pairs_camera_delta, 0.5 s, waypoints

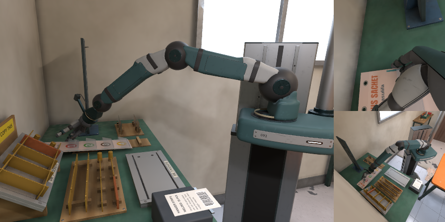R -438 114 927, -76 59 -29, -11 32 94, 72, tips 15 -12 123, 16 105 124, 6 44 74. Base. Camera 412, 2 -97 -25

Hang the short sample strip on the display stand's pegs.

position x=+22 y=-17 z=+3 rotation rx=+7.5 ry=-5.7 rz=+0.8 grip=-1 thumb thumb_x=+0 thumb_y=+0 thumb_z=+0 index index_x=+0 index_y=+0 index_z=+0 middle middle_x=+0 middle_y=+0 middle_z=+0
